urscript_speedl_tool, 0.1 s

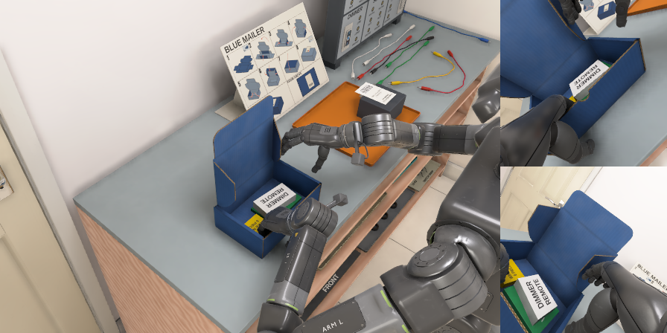R 133 819 877, -40 91 13, -86 -42 29, 84, tips 15 -3 125, 21 95 126, 4 96 125, -13 97 121, -27 95 107. L 87 936 706, -1 100 1, 62 2 -79, 28, tips 15 -25 124, 21 -68 125, 4 -69 125, -13 -69 122, -27 -71 109. Base. Camera 952, 0 69 72, 100 0 0

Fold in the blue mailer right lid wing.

speedl(in_tool([0.073, 0.105, 0.040, -0.08, -0.30, 0.52]), a=5) # right
rq_move(27) # right
set_thumb([0.000, 0.000, 0.000]) # right
set_index([-0.005, 0.009, 0.000]) # right
set_middle([0.000, 0.000, 0.000]) # right
set_ring([0.000, 0.000, 0.000]) # right
set_little([0.000, 0.000, 0.000]) # right
speedl(in_tool([0.000, 0.000, 0.000, 0.00, 0.00, 0.00]), a=5) # left
rq_move(170) # left
set_thumb([0.000, 0.000, 0.000]) # left
set_index([0.000, 0.000, 0.000]) # left
set_middle([0.000, 0.000, 0.000]) # left
set_ring([0.000, 0.000, 0.000]) # left
set_little([0.000, 0.000, 0.000]) # left
set_base([0.000, 0.000, 0.00])
